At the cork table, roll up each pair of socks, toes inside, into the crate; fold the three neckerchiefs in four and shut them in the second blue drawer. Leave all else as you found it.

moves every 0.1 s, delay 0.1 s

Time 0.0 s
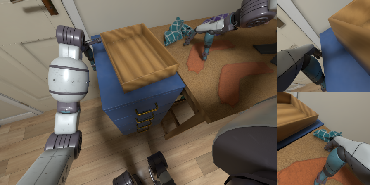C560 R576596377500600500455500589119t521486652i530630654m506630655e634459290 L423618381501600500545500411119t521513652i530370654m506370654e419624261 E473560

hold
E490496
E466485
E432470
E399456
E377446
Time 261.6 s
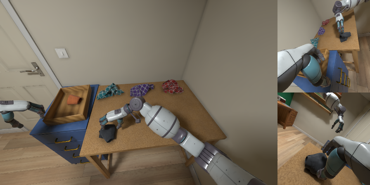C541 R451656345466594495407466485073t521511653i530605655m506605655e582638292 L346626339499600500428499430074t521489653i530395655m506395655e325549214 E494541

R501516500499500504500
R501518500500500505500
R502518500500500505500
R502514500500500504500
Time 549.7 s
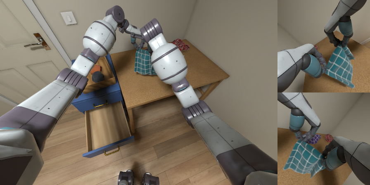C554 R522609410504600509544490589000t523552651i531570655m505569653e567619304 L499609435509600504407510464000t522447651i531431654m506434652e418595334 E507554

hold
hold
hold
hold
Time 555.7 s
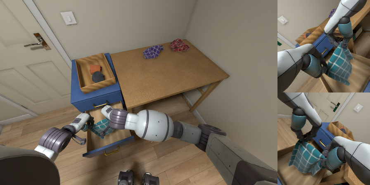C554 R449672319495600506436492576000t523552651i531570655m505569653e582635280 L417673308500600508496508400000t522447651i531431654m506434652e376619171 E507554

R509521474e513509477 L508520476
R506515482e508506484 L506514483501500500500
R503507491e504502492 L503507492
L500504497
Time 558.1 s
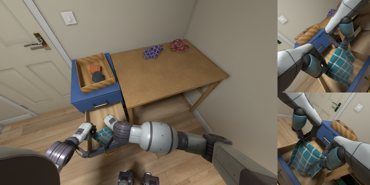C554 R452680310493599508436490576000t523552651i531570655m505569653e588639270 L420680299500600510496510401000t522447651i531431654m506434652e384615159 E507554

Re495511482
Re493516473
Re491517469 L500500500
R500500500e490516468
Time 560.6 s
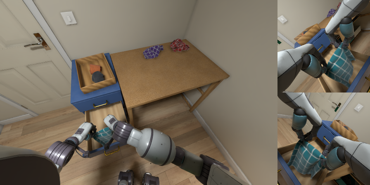C554 R452680310493599508436490576000t523552651i531570655m505569653e580651247 L420680299500600510496510401000t522447651i531431654m506434652e384616159 E507554

hold
R499503494 L499502494
R497505488 L497505489501501500500
R495508483501500500500 L495508483
R494510482 L494510482
R494513483 L495512483501500499500
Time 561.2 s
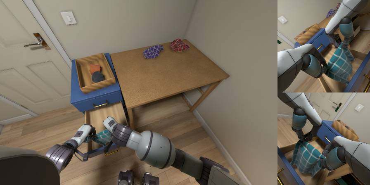C554 R451682306493599508436489576000t523552651i531570655m505569653e579652244 L419682295500599510495510401000t522447651i531431654m506434652e384612155 E507554

R496513487 L495513486
R497514490501500500500 L496514490501500500500
R498515493 L497515493
R498516496 L499516497
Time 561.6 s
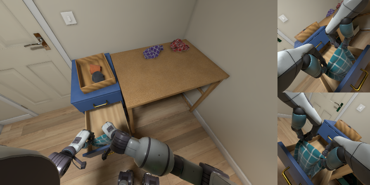C554 R449687300493599509436489576000t523552651i531570655m505569653e578653239 L417687289501599512495512401000t522447651i531431654m506434652e386607150 E507554

R499517500500500501500 L499517500
R499518503 L499518503
R499518505 L498518504
R498515507e497500504 L497514507
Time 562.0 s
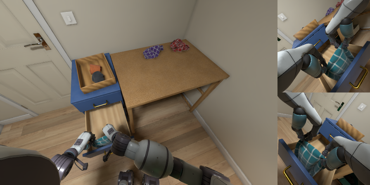C554 R448694300492599510436488576000t523552651i531570655m505569653e578654236 L417694289501599512495512401000t522447651i531431654m506434652e388609150 E507554

R496511509e496499507 L496511510
R495508513e494499510 L495508513
R494507516e493500510 L494508515
R494507518e492500512 L494507518
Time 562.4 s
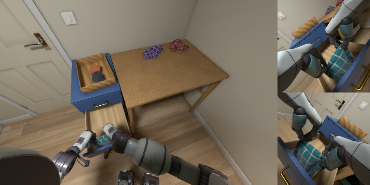C554 R447699304492599510437488576000t523552651i531570655m505569653e576654239 L415699293501599512495512401000t522447651i531431654m506434652e387613155 E507554

R494506519e491500513 L493507519
R494507519e491499513 L493507520
R494508518e491499512 L493508518
R494508517e491499511 L495508517
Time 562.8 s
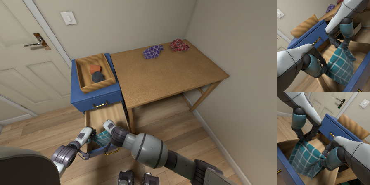C554 R444702311493599509436488576000t523552651i531570655m505569653e573653243 L413702300501599512495512401000t522447651i531431654m506434652e384618162 E507554

R495509516e492499509 L495509515
R496511514e492499508 L495510514
R495511514e492499508 L495511514
R495512513e492500507 L495512513
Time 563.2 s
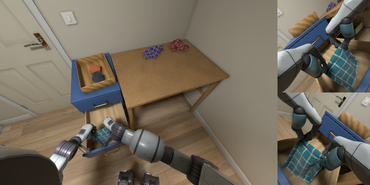C554 R442706318493599509436488576000t523552651i531570655m505569653e570653248 L410706307501599512495512401000t522447651i531431654m506434652e382621168 E507554

R495512513e492500507 L495513513
R496513513e492499507 L495513513
R496514513e492499507 L495514512
R496513512e492499506 L496513512
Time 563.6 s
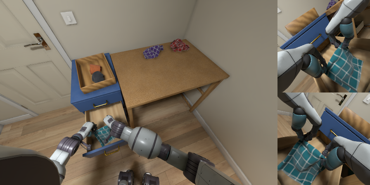C554 R440711323493599509436488576000t523552651i531570655m505569653e567653251 L408711312501599512495512401000t522447651i531431654m506434652e381625174 E507554

R496513512e491500506 L496514512
R496513513e491499507 L496513513
R496514513e491499507 L495514512
R495513513e491499507 L495513513
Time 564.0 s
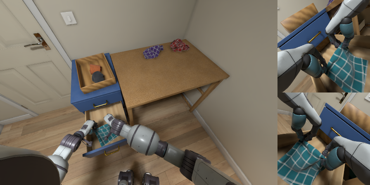C554 R438717328493599509436488576000t523552651i531570655m505569653e563653254 L407717317501599512495512401000t522447651i531431654m506434652e380628180 E507554

R496513512e490499507 L495513512
R496514512e490499507 L496512513
R496513512e490498507 L495513513
R495513512e489498508 L495513513
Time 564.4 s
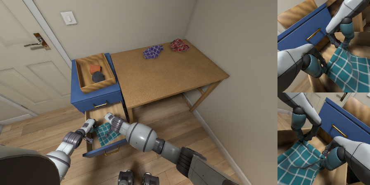C554 R437723334493599509436488576000t523552651i531570655m505569653e559652257 L405722322501599512495512401000t522447651i531431654m506434652e380631185 E507554

R496513513e489498508 L495513512
R496513513e489498507 L496513512
R496513512e488498507 L496513512
R495513512e488498507 L495513513
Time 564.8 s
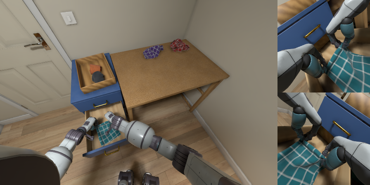C554 R435728339493599509436488576000t523552651i531570655m505568653e555651260 L403728328501599512495512401000t522447651i531431654m506434652e379633192 E507554

R496513512e489498507 L495513512
R496510510e490498506 L496511510
R498506507e494498504 L498507507
R500504503e497499502
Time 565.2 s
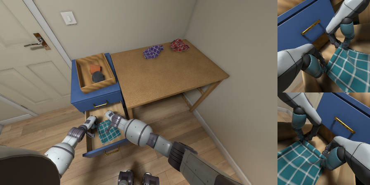C554 R433733343492599509436488576000t523552651i531570655m505568653e550650263 L402733333501599512495512401000t522447651i531431654m506434652e379635197 E507554

Re499500500
R500500500
hold
hold
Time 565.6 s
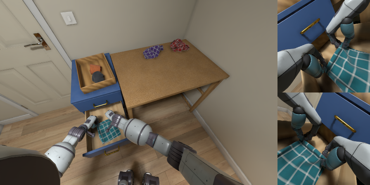C554 R433734344492599510436488576000t523552651i531570655m505568653e549650263 L401734333501599512495512401000t522447651i531431654m506434652e379636199 E507554

hold
R500502502 L499502502
R499504503499501499500 L498505504
R498507505 L498507505499500501500
R497508506499500499500 L497509506
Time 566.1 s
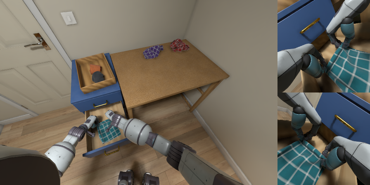C554 R433735345493599509437488577000t523552651i531570655m505568653e548650264 L401735334501599512495512401000t522447651i531431654m506434652e379636200 E507554

R498509507 L497509507499500500500
R498508507499500499500 L497509507498500500500
R497509507 L497508507
R498508507499500499500 L497508507
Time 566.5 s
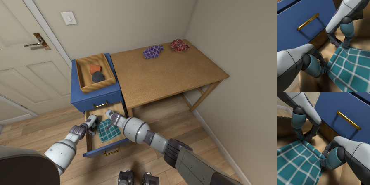C554 R432738347494600508437490577000t523552651i531570655m505568653e544649266 L400738337501599510495510401000t522447651i531431654m506434652e379637204 E507554

R498507505e495495511 L498507505499499500500
R499504504499500500500e499495512 L499505503
Re500497508 L500503502
R500501501
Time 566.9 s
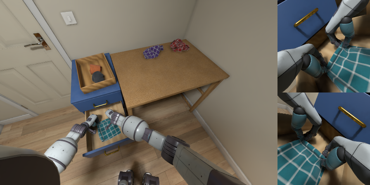C554 R431741350495600507437492577000t523552651i531570655m505568653e542647270 L399741339500600508496508400000t522447651i531431654m506434652e380638207 E507554

hold
hold
Lt502484494i499513495m500501499
Rt500513495i498487495m501497498e502497505 Lt502487495i499511496m499500500
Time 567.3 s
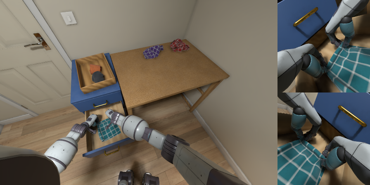C554 R431741350495600506437492577000t523552651i531570655m505568653e542646271 L399741339500600508496508400000t522447651i531431654m506434652e380639207 E507554

Rt499501499i499496498m501501500 L500500499t501492498i499508498m500499501
R500499500501500500500t499493502i499501500m500503501 Lt500502501i499502500m500496502
R500500498t499488502i500505500m500507502 L500500499501501500500t500512502i499494500m500491502
Rt499490502i500504500m500505501 L500499499t500508502i500498500m500496502
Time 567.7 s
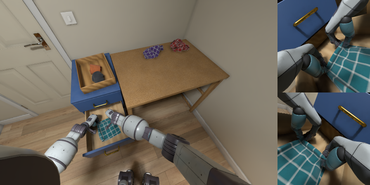C554 R431741350495600507437492577001t522549652i530571654m506570654e542646272 L399742339500600509496509400000t521449652i530430654m506431653e380639207 E507554

R501500499t499492501i500506500m500506501 Lt500511501i500494500m500495501
R501499498501500501500t500499500i500501500m500501500 L501499498t500504500i500498500m500499500
R501498497502500502500t500497500i500503500m500503500 L501498497502500500500t500505500i500495500m500495500
R502495495503500503500t500495500i500505500m500504500 L502494495504500500500t500506500i500494500m500494500
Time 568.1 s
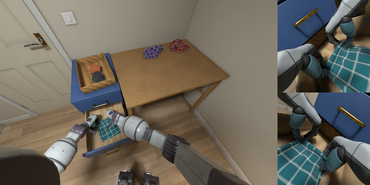C554 R431741349494600508437490577015t521540653i530576654m506576655e543646271 L399741338500600510495510401013t521459653i530426654m506425654e379638206 E507554

R504487492504499503500t500495500 L503487491505500500500
R505479489505499504500m500503500 L504480488506500500500
R504476487505500504500 L504477487506500500500
R505479487504501503500e520506485 L505478486505500500500
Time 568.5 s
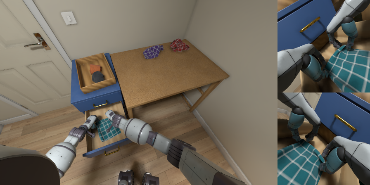C554 R432735346489599513437483576025t521535653i530581654m506580655e549649266 L401735335501599517495517402024t521464653i530420654m506420654e381637199 E507554

R504480487503500502500e518504489 L505479488504500500500
R504480488502500502500 L505480487503500500500
R505480488 L505480488503500500500
R504480488501500501500 L505480488
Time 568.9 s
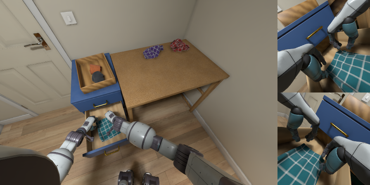C554 R434726341486597517438478575025t521535653i530581654m506581655e557651260 L402726330500598522495522403024t521464653i530420654m506420654e383635189 E507554

R504480489501500501500 L504480489501500499500
R503480490501500501500 L503480490501500499500
R503479492500500500500 L503480491500500500500
R503479492e510497503 L503479493
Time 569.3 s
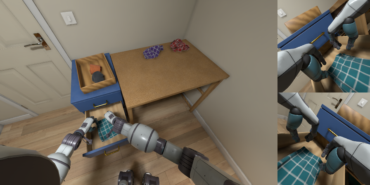C554 R436718336485597519438476575025t521535653i530581654m506581655e562652256 L404718325501597524495524403024t521464653i530420654m506420654e383631182 E507554

R502477493499500499500e509497506 L503478494499500500500
R502477494499500499500 L502478494498500500500
R501478494498500499500 L502478493
R501477495 L502476495498500500500
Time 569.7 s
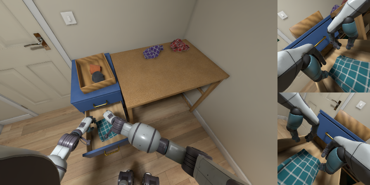C554 R437709333486597518438477575025t521535653i530581654m506581655e566651257 L405709322501598522495522403024t521464653i530420654m506420654e382628178 E507554

R501476495499500499500 L502477495
R502478495499500498500 L502477496
R501481497 L502481497499500500500
R500487498499500499500 L501487498
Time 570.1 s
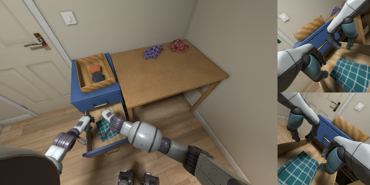C554 R437699331487598516438479576025t521535653i530581654m506581655e568650258 L405699320501598521495521402024t521464653i530420654m506420654e379625175 E507554

L500494500
R500498501
Re502498505
L500500500
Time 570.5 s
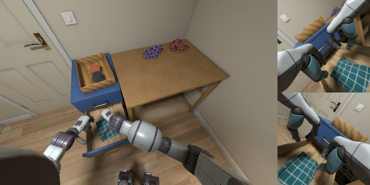C554 R437697331488598516438480576025t521535653i530581654m506581655e568650259 L406697320501598520495520402024t521464653i530420654m506420654e378623175 E507554

R500500500
R500498499 L500498500i500499500m500499500
R500487500 L500489501
R500473500500501500500t500499500i500501500m500501500 L499477502t500501500
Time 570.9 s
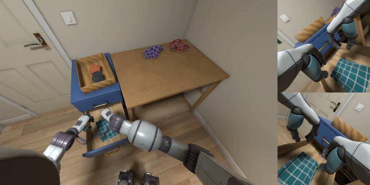C554 R438696331488598515438480576025t521535653i530581654m506581655e568649260 L405696320501598520495520402025t521465653i530419654m506419654e378623175 E507554

R501458501500502500500 L498465505500501500500m500499500
R503451501500503500500e500496509 L498458506t500502500i500499500m500499500
R505448503500504500500t500499500i500501500m500501500e500494512 L498456507
R506451502499504500500t500498500i500501500m500502500e499495512 L497457507t500502500i500498500m500499500
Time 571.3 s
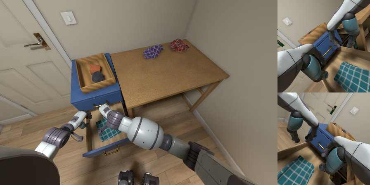C554 R438679331488598516440480578026t521535653i530582654m506581655e569649262 L405682322501598520494520402027t521466653i530419654m506418654e373620176 E507554

R507454502499503500500i500501500e498495512 L497459508m500499500
R508457503500503500500i500501500e497496512 L497461509499501500500m500498500
R509460504500503500500i500501500m500501500e497495511 L497463511
R509465504500504500500t500499500i500501500e497496510 L497466512500501499500t500501500i500499500
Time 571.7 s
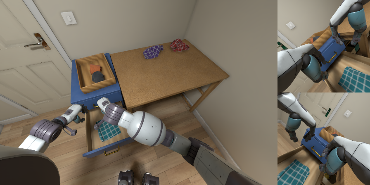C554 R442660332488598516444480580030t521533653i530583654m506583655e568647267 L404665325501598519493519402030t521467653i530417654m506417655e365615179 E507554

R513467507500504500500i500501500 L499468514501502499500
R517471509501504500500i500501500m500501500 L502470516501504500500
R522472513501505500500t501499500 L507471520501504500500
R526473516501505500500t501499500i500501500m500501500 L511471524501504500500t501501500i500499500m500499500
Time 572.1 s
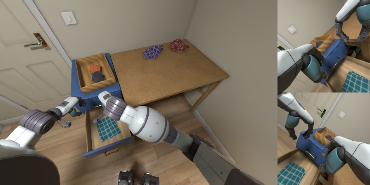C554 R448647335489598518449479583031t521532653i530584654m506584655e569645270 L404652331502598520490520403032t521468653i530416654m506416655e357611187 E507554

R531474519500505500500 L516472527501503500500
R536476521500505500500t500499500i500501500m500501500e522489510 L519472530501503500500t500501500
R540477523501505500500 L522474532501504500500t500501500
R542477525501504500500t500499500i500501500 L524474534501504500500t500501500i500499500m500499500
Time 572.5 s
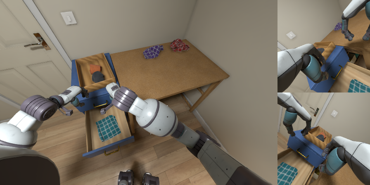C554 R461637343489598519455478587033t521531653i530585654m506585655e575642273 L411641342503598522485522404033t521469653i530415654m506415655e351612203 E507554

R543480525501504500500t500499500 L527476534501504500500
R545481526501505500500t500499500i500501500m500501500 L528477534501504500500t500501500m500499500
R546482525501505500500t500499500e531486503 L528479533501504499500
R546483524501505500500t500499500e532485503 L528479532501503499500t500501500i500499500m500499500
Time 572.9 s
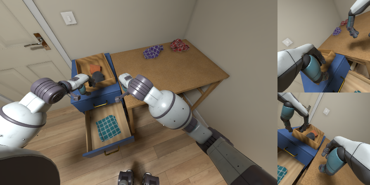C554 R479629353490597521461477589035t521530653i530586654m506586655e586637275 L422631356504597522480523405035t521470653i530414654m506414655e348613226 E507554

R546485522501505500500 L528480529501503499500
R545487520501505501500 L528482527501504500500
R544488518501505501500 L526484525502503500500
R543490516501505500500 L525485522502503499500
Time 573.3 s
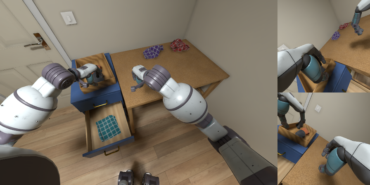C554 R497623362491597523467475591036t521530653i530586654m506586655e598631275 L433623368506597523475524406036t521470653i530414654m506413655e351615247 E507554

R543491515502505500500 L524487520502502499500
R543491515503506500500 L524487520502501499500
R543492514502506500500e527489488 L525487519503501499500
R543492514502506501500e526488488 L525487519503501499500
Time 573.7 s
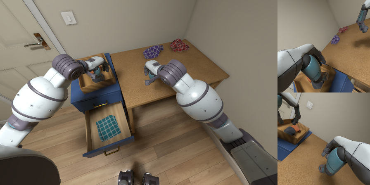C554 R515619368493596526474473593036t521530653i530586654m506586655e609628271 L444618377507596525473526407036t521470653i530414654m506413655e358618261 E507554

R544492514503506501500e526488486 L525489518503501499500
R545494513502506500500 L526490518502501499500
R546494513502506500500 L526491517502501499500
R546495513503506500500 L526491517503502499500
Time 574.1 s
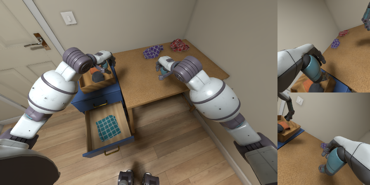C554 R533616374494595529482470594036t521530653i530586654m506586655e619623266 L454613384509595528472530409036t521470653i530414654m506413655e367622272 E507554

R546497512503506500500 L527493515
R544496511503506500500 L526493514503501499500
R537498508502505501500 L522494511
R526500506 L515498508502501500500
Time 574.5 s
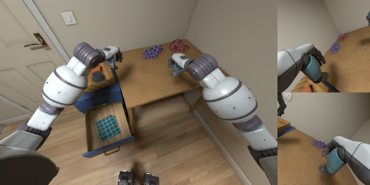C554 R551614379496594533490467594036t521530653i530586654m506586655e627619259 L465610390511594531471533410036t521470653i530414654m506413655e376625282 E507554

R513499503501502500500 L507499504
R503500501 L502500501
hold
hold
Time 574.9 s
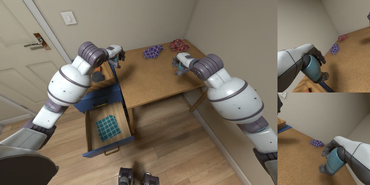C554 R556614380496594534492466594036t521530653i530586654m506586655e630617256 L468609392511594532470534411036t521470653i530414654m506413655e380626285 E507554

hold
B501498501
B502495503
B503492506
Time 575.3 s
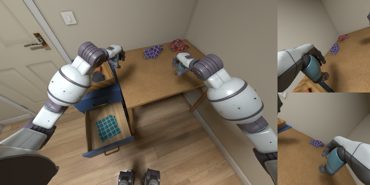C554 R556614380497594534492466594036t521530653i530586654m506586655e630618256 L468609392511594533470534411036t521470653i530414654m506413655e380626285 E507554

B505488509
B506484511
B508480513
B509477515
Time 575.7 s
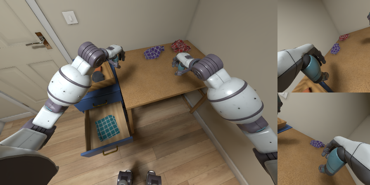C554 R556614380497594534492466594036t521530653i530586654m506586655e629618255 L468609392511594533470534411036t521470653i530414654m506413655e379626285 E507554

B511474518
B512472520
R501500500 B513469522
B513467523
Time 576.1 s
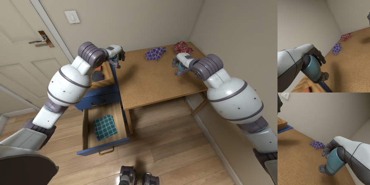C554 R556614380497594534492466594036t521530653i530586654m506586655e629618255 L468609392511594533470534411036t521470653i530414654m506413655e378626285 E507554

B514465524
B515463526
B517461527
B517460528
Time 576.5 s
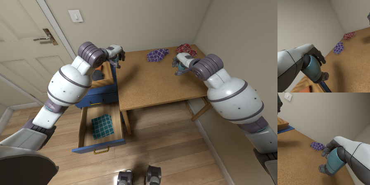C554 R557614380497594534492466594036t521530653i530586654m506586655e628617254 L468609392511594533470534411036t521470653i530414654m506413655e378626285 E507554

B517459528
B517459529
B518459529
B517459529
